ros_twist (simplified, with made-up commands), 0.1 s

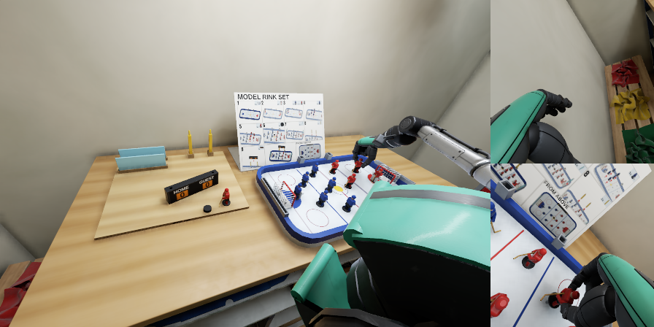R 196 -822 87, -7 -16 -99, 90 -44 1, 7, tips 15 32 124, 15 64 125, 7 45 62, -10 43 56, -22 42 51. L 314 463 233, 0 0 -100, -100 0 0, 96, tips 15 12 123, 21 -106 124, 4 -106 125, -13 -107 122, -28 -104 102. Base. Head -46 29. Camera 126 -65 439, 54 -63 -56, -71 -70 10

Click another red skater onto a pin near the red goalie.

right_twist: {linear: {x: -0.015, y: 0.010, z: -0.024}, angular: {x: -0.13, y: -0.12, z: 0.00}}
right_gripper: {position: 0.000}
right_thumb: {thumb_x: 0.000, thumb_y: 0.000, thumb_z: 0.000}
right_index: {index_x: 0.000, index_y: 0.000, index_z: 0.000}
right_middle: {middle_x: 0.000, middle_y: 0.000, middle_z: 0.000}
right_ring: {ring_x: 0.000, ring_y: 0.000, ring_z: 0.000}
right_little: {little_x: 0.000, little_y: 0.000, little_z: 0.000}
left_twist: {linear: {x: 0.000, y: 0.000, z: 0.000}, angular: {x: 0.00, y: 0.00, z: 0.00}}
left_gripper: {position: 0.096}
left_thumb: {thumb_x: 0.000, thumb_y: 0.000, thumb_z: 0.000}
left_index: {index_x: 0.000, index_y: 0.000, index_z: 0.000}
left_middle: {middle_x: 0.000, middle_y: 0.000, middle_z: 0.000}
left_ring: {ring_x: 0.000, ring_y: 0.000, ring_z: 0.000}
left_little: {little_x: 0.000, little_y: 0.000, little_z: 0.000}
cmd_vel: {linear: {x: 0.000, y: 0.000}, angular: {z: 0.00}}
head: {pan: 0.00, tilt: 0.00}
